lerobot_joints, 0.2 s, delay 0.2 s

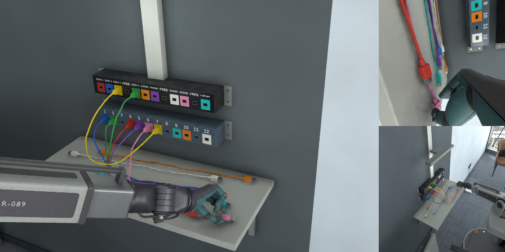R joints 34 66 83 62 -11 -116, 641 -367 21, 30 -62 -73, 95 26 17, 9, tips 16 28 122, 15 67 123, 6 36 86, -9 31 78, -18 32 70. Torso joints 688. Base. Camera -254 -810 820, 76 45 -46, 49 -87 -5
{"j1.pos": 33.5, "j2.pos": 65.9, "j3.pos": 82.5, "j4.pos": 62.2, "j5.pos": -10.8, "j6.pos": -116.3, "grip.pos": 10, "thumb_x.pos": 15.5, "thumb_y.pos": 27.6, "thumb_z.pos": 121.8, "index_x.pos": 15.3, "index_y.pos": 67.3, "index_z.pos": 122.9, "middle_x.pos": 6.2, "middle_y.pos": 36.3, "middle_z.pos": 86.3, "ring_x.pos": -8.5, "ring_y.pos": 31.1, "ring_z.pos": 78.0, "little_x.pos": -18.2, "little_y.pos": 32.3, "little_z.pos": 70.1, "t1.pos": 688.2, "forward.pos": 0.0, "left.pos": 0.0, "turn_left.pos": 0.0}

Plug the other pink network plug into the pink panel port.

{"j1.pos": 34.0, "j2.pos": 64.8, "j3.pos": 84.8, "j4.pos": 77.8, "j5.pos": -11.3, "j6.pos": -130.9, "grip.pos": 10, "thumb_x.pos": 15.3, "thumb_y.pos": 27.4, "thumb_z.pos": 121.8, "index_x.pos": 15.3, "index_y.pos": 67.9, "index_z.pos": 122.8, "middle_x.pos": 5.9, "middle_y.pos": 36.0, "middle_z.pos": 86.1, "ring_x.pos": -8.6, "ring_y.pos": 30.9, "ring_z.pos": 77.4, "little_x.pos": -17.7, "little_y.pos": 32.8, "little_z.pos": 70.5, "t1.pos": 688.2, "forward.pos": 0.0, "left.pos": 0.0, "turn_left.pos": 0.0}
